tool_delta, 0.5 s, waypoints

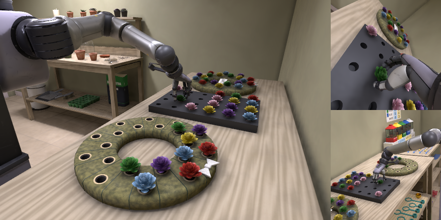R 67 268 780, 0 100 1, 76 -1 65, 44, tips 13 8 105, 20 65 106, 6 65 106, -8 34 55. Base. Camera 1177, 0 39 92, 100 -1 0

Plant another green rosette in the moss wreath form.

R498499475500500501483t500508500i499496500m500496499r500500497 B500500500
